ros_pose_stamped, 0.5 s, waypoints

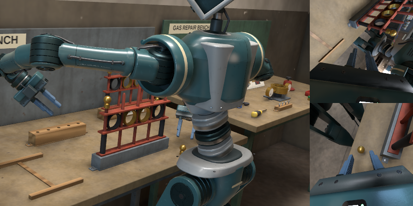R 245 -223 75, -29 49 -82, 87 50 0, 48. L 387 339 238, -52 -58 -62, -39 -49 78, 26. Base. Camera -728 1134 700, 62 -73 -29, -73 -67 12
right_pose: {position: {x: 0.2449, y: -0.2228, z: 0.0751}, orientation: {x: -0.479, y: -0.825, z: -0.148, w: 0.259}}
right_gripper: {position: 0.0477}
left_pose: {position: {x: 0.3871, y: 0.3387, z: 0.2382}, orientation: {x: 0.847, y: -0.309, z: -0.161, w: 0.402}}
left_gripper: {position: 0.0263}
base: {forward: 0.0000, left: 0.0000, turn_left: 0.000}

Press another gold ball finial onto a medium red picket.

right_pose: {position: {x: 0.2284, y: -0.1969, z: 0.0299}, orientation: {x: -0.474, y: -0.826, z: -0.150, w: 0.264}}
left_pose: {position: {x: 0.3868, y: 0.3388, z: 0.2385}, orientation: {x: 0.847, y: -0.309, z: -0.162, w: 0.402}}
base: {forward: -0.0001, left: -0.0002, turn_left: 0.000}
